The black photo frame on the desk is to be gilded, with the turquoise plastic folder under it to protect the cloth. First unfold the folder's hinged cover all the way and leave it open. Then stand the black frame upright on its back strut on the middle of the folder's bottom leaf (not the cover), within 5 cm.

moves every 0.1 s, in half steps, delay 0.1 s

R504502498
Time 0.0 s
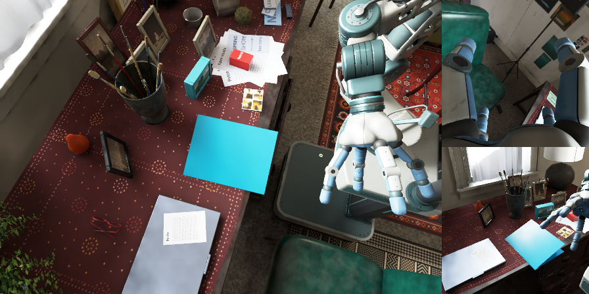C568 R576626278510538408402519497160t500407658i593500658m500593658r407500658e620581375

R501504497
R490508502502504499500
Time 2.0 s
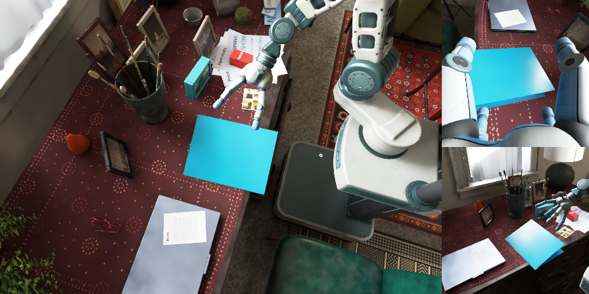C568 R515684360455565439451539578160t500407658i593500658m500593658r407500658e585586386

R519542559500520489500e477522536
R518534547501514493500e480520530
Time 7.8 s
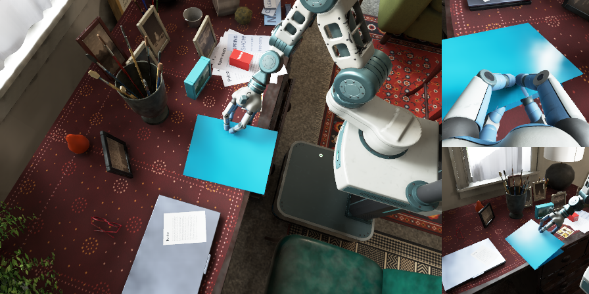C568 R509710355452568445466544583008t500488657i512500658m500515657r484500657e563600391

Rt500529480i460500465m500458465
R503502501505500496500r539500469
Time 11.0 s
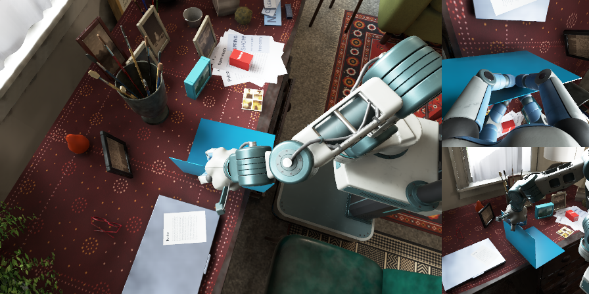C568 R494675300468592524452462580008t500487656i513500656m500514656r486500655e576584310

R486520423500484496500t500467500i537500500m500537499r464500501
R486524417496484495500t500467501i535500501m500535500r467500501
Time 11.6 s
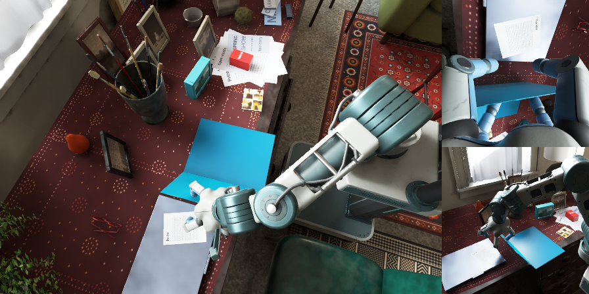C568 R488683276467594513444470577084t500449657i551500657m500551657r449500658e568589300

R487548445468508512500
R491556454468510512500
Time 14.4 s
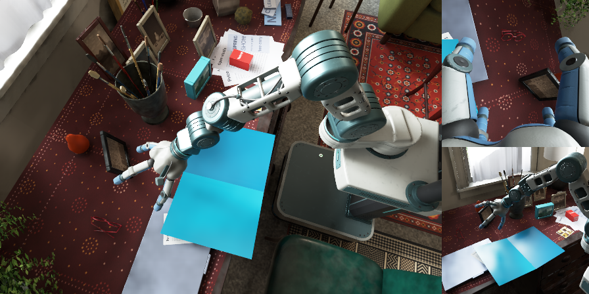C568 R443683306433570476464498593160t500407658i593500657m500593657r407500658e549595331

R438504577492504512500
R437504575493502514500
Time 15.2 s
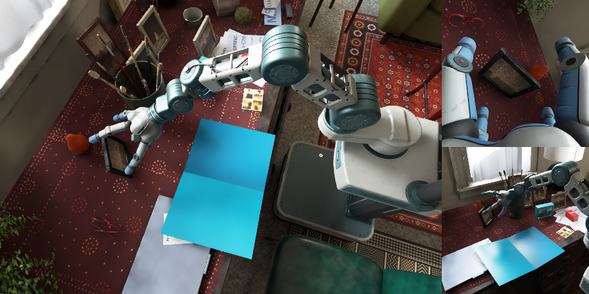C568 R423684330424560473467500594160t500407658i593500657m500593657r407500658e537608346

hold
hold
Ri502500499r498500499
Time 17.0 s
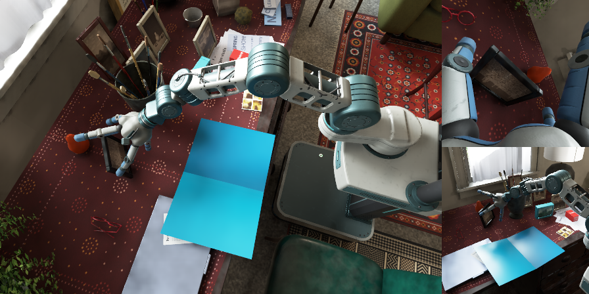C568 R412693329424559474467500594160t500407658i624500638m500593657r376500638e529625345

R480524489
R488518492
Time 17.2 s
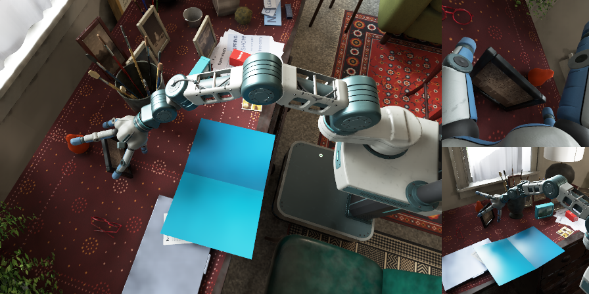C568 R408696328424559474467500595160t500407658i624500638m500593657r376500638e527631345

R497512493500500500500
hold
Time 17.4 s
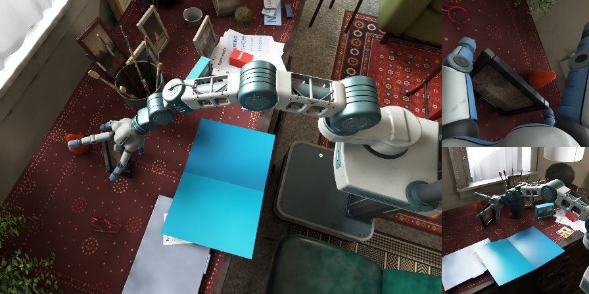C568 R406698327424559474467500595160t500407658i624500638m500593657r376500638e526635344

hold
R513498499
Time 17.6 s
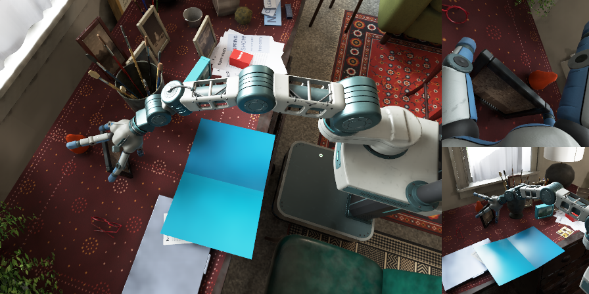C568 R405698327424559474467500595160t500407658i624500638m500593657r376500638e526636344

hold
hold
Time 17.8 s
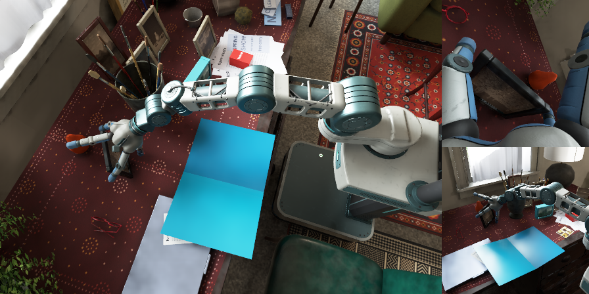C568 R405698327424559474467500595160t500407658i624500638m500593657r376500638e526636344

Rt500505500m500495500
hold
Rm500495500
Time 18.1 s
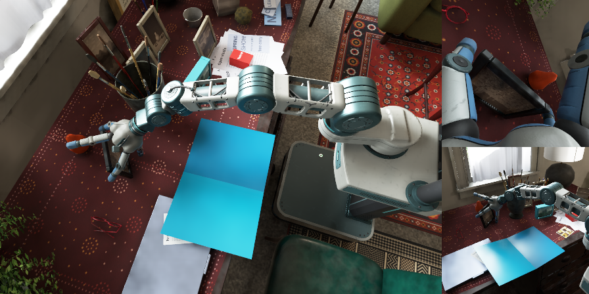C568 R405698327424559474467500595160t500410658i624500638m500591658r376500638e526636344

Rt500504500m500495500
Rt500504500m500495500
Rt500504500m500495500
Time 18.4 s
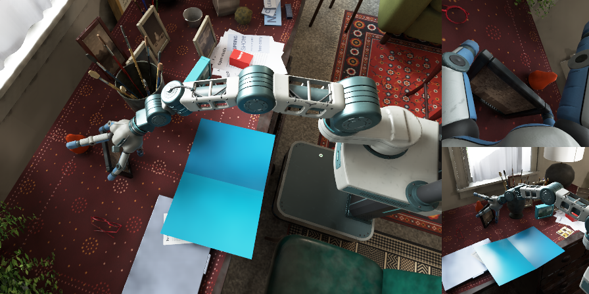C568 R405698327424559474467500595156t500412658i624500638m500587658r376500638e526636344

Rt500504500m500501500
Rt500506502m500489503r501500501
Rt500520503i497500503m500467504r504500504
Rt500533503i494500506m500444500r507500506
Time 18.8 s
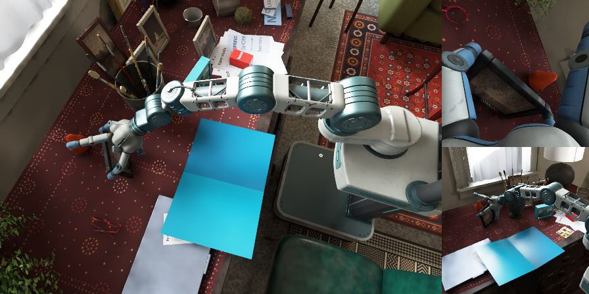C568 R405698327424559474467500595149t500417658i624500638m500585658r377500639e526636344

Rt500537502i493500506m500441497
R514492498i492500506r507500505
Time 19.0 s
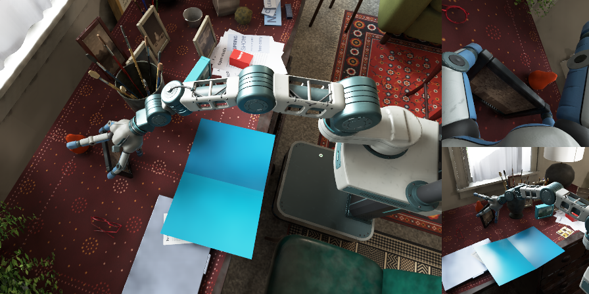C568 R405698327424559474467500595145t500419658i620500642m500583658r381500642e526636344

R516484497i493500506r507500505
R524470496i493500505r507500505
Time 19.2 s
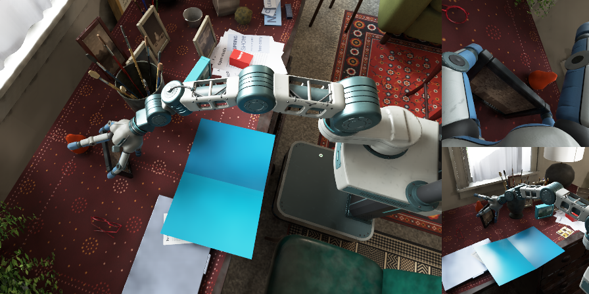C568 R405698327424559474467500595145t500419658i616500645m500582658r385500645e526634344

R537462495i493500505r507500505
R557462491i494500504r507500505
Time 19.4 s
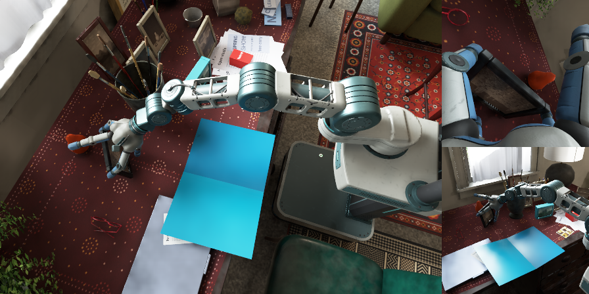C568 R407694327424559474467500595145t500419658i612500648m500582658r389500648e528627344

R575468487500498500500i495500503r507500504
R592478486500494500500i496500502r507500504
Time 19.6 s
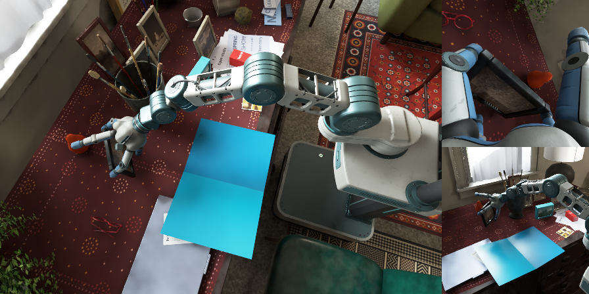C568 R411691326423559474468500595145t500419658i609500650m500582658r392500650e530622344

R601488487500490500500
R608494488500488500500i496500502r506500503
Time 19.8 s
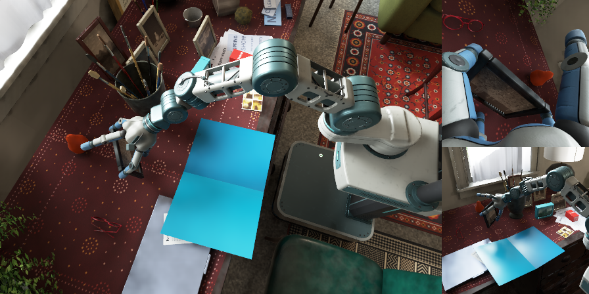C568 R424689324424558472465499594145t500419658i606500652m500582658r397500653e537608344

R611498489499486498500i495500503
R612500491499482498500
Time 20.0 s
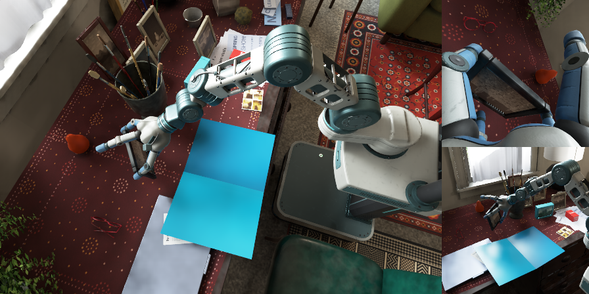C568 R435688322425558468461499592145t500419658i604500653m500582658r399500654e543601346

R611502500501478497500i496500502r503500501
R611500509499474498500
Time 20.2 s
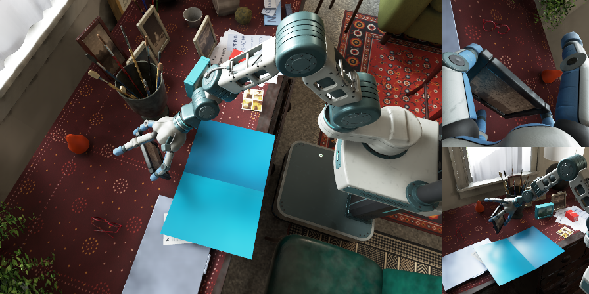C568 R447688322427558464455499589145t500419658i601500655m500582658r401500655e548597349

R611500515499468498500
R610500522499466498500
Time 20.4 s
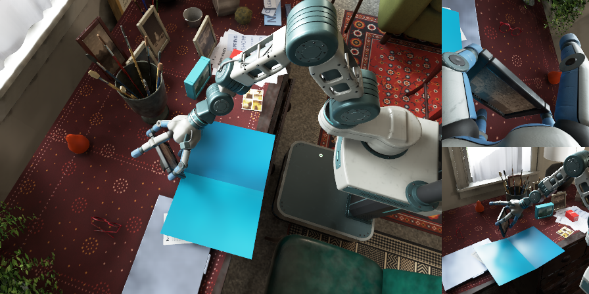C568 R456688322430558459449499586145t500419658i600500655m500582658r403500656e550596352

R609500525499466498500i498500501
R609498529499466498500
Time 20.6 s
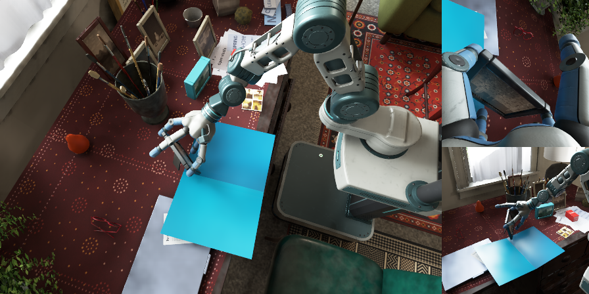C568 R470688325437559449437499577145t500419658i599500655m500582658r403500656e556593362

R608498532499466498500
R601504532497470499500
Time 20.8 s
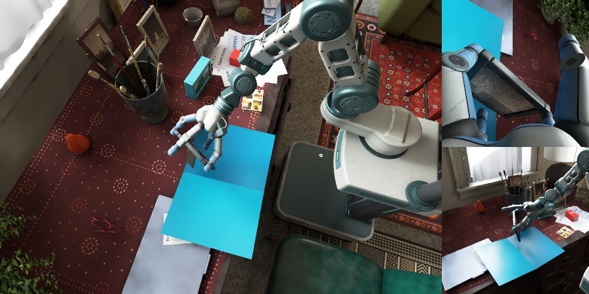C568 R482688328444559442428499569145t500419658i598500656m500582658r403500656e561592368

R593510529497474499500
R584518527499478498500
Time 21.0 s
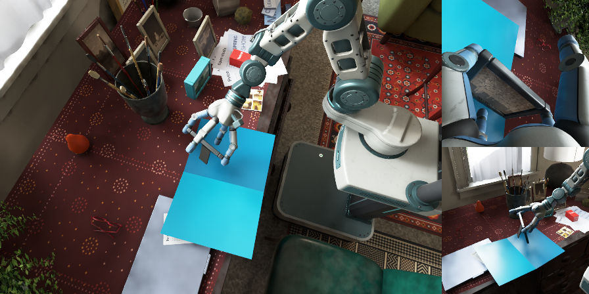C568 R492689331449559437421499562145t500419658i598500656m500582658r403500656e564592374

R573522523500482500500
R555520516500488500500
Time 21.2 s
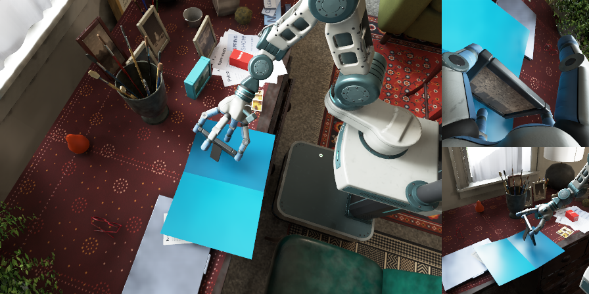C568 R501691333454559433417499556145t500419658i598500656m500582658r403500656e565593379

R535514511499492498500
R519508505
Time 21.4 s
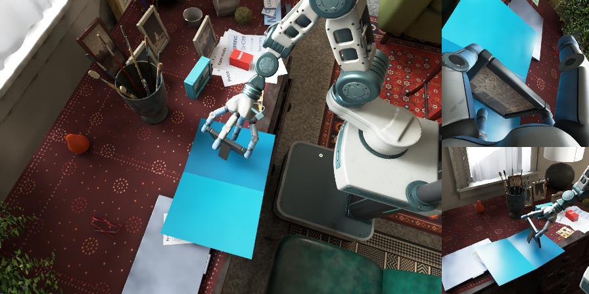C568 R506692335456559432415499553145t500419658i598500656m500582658r403500656e566594381

hold
hold
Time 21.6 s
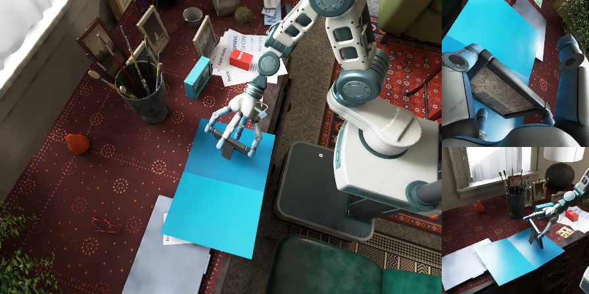C568 R507693335458559431415500552145t500419658i598500656m500582658r403500656e566594382

hold
R502506499
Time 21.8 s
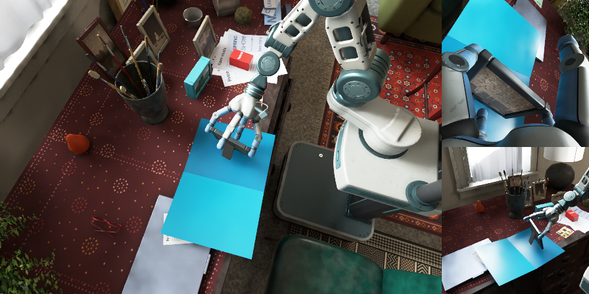C568 R507693335458559431415500552145t500419658i598500656m500582658r403500656e566594382

R502512499502500499500
R502516499
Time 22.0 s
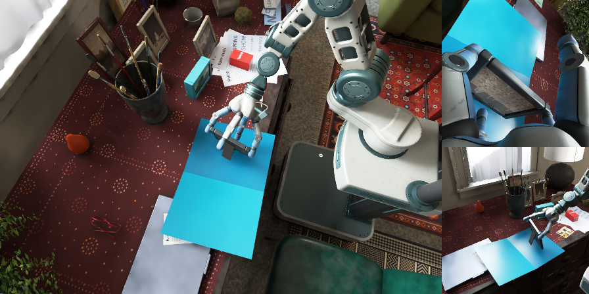C568 R507694335458559431415500552145t500419658i598500656m500582658r403500656e565594382

R504516498
R504514500
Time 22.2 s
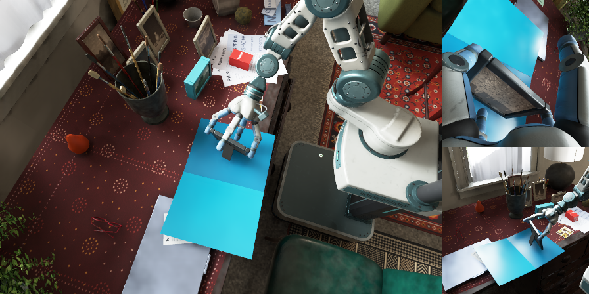C568 R507696335458559431415500552145t500419658i598500656m500582658r403500656e563596382

R504508500
R503504501
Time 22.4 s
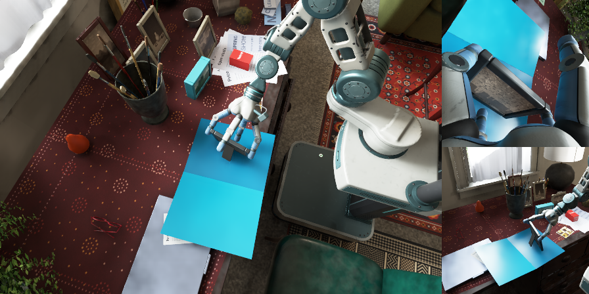C568 R507697335458559431415500552145t500419658i598500656m500582658r403500656e563596383

hold
R502500499
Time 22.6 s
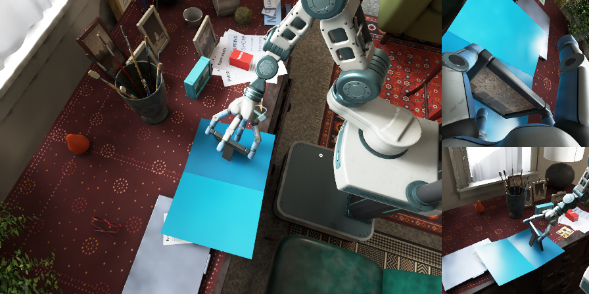C568 R507698335458559431415500552145t500419658i598500656m500582658r403500656e563596383

hold
R504500498t500527502m500456501
Rt500509502m500485503
Rt500499500m500501500
Rt500497500m500503500
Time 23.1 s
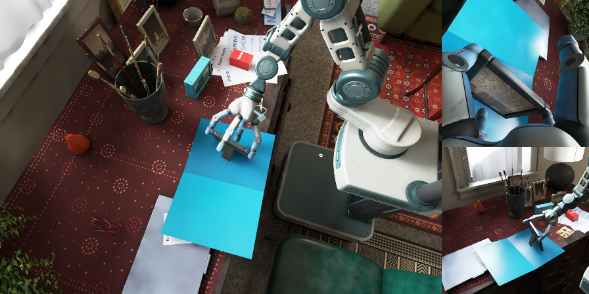C568 R507698335458559431415500552147t500418658i598500656m500583658r403500656e562597383

Rt500496500m500504500
Rt500490500i513500493m500508500r487500493
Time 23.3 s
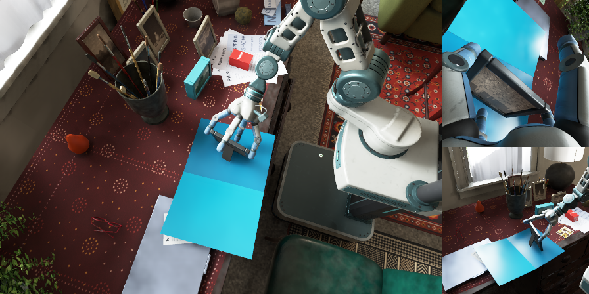C568 R507698335458559431415500552152t500415658i598500656m500586658r403500656e562597383

Rt500491500i515500491m500509500r482500490
Rt500495500i515500491m500505500
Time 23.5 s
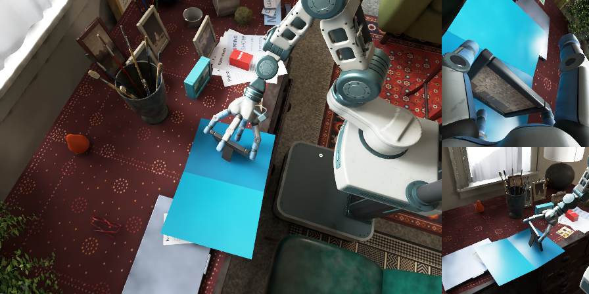C568 R507697335458559431415500552160t500407658i606500652m500592658r394500651e563596383

Ri513500491r486500490
R507494506i512500490r488500491
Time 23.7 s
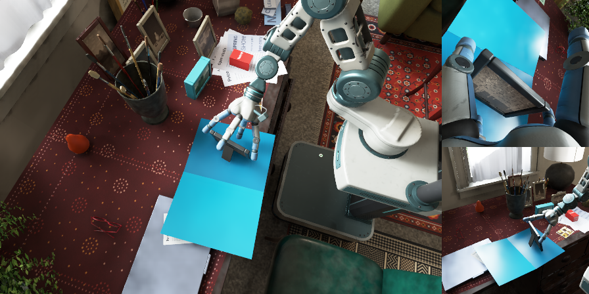C568 R507697335458560431415500552160t500407658i614500647m500594658r386500646e563596383

R513486514
R519474524502500499500t500500499i506500494r494500495
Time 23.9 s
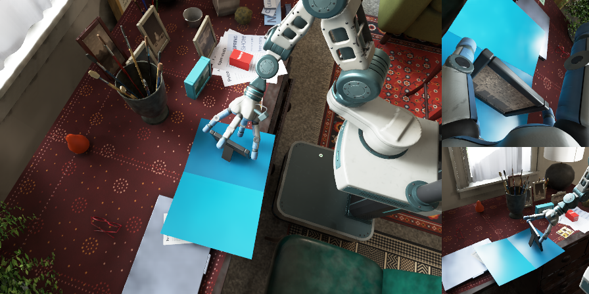C568 R508697336458560432415500552160t500407658i619500642m500593658r380500642e563596383

R523464534504500498500
R527448536508500494500
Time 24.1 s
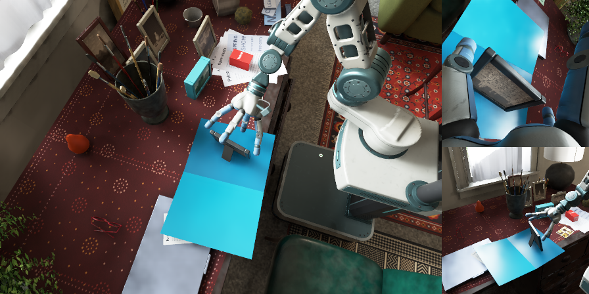C568 R510692340458561433415499552160t500407658i623500639m500593658r377500639e570592384

R526434535512500493500e569462479
R523424534518500490500e573464468
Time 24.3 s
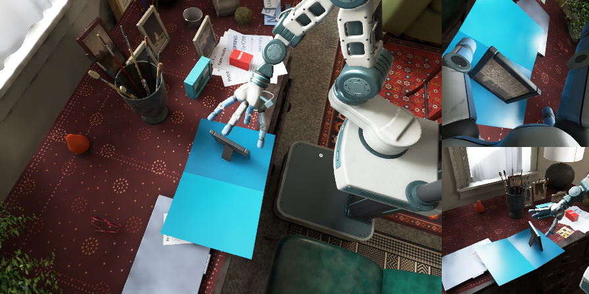C568 R512687344459564434415500552160t500407657i623500639m500593658r376500638e574589382

R522422532519498489500
R517436523516498491500
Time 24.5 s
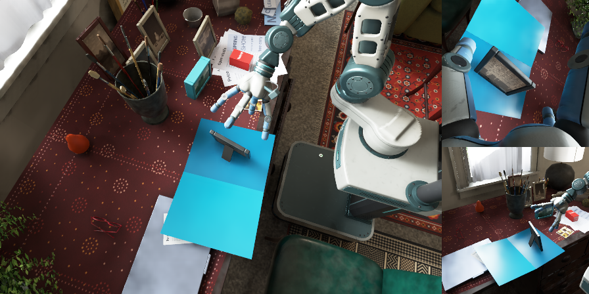C568 R515679348462569439415499553160t500407657i624500639m500593658r376500638e585584378

R511458515510500493500
R506480508505500496500
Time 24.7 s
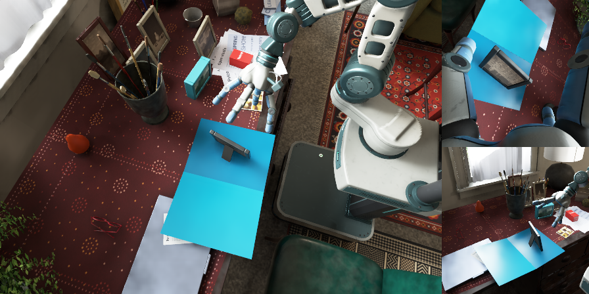C568 R516673350464574443415499552160t500407657i624500639m500593658r376500638e592582373

hold
R502500499
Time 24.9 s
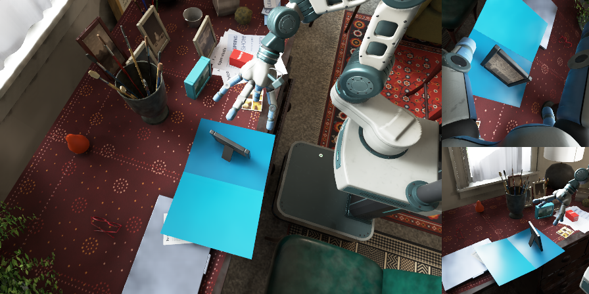C568 R517671351465575444415500552160t500407657i624500639m500593658r376500638e595581372

hold
hold
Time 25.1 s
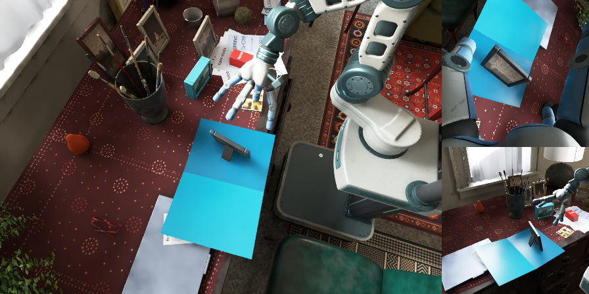C568 R517671351465575444415500552160t500407657i624500639m500593658r376500638e594581372

hold
hold
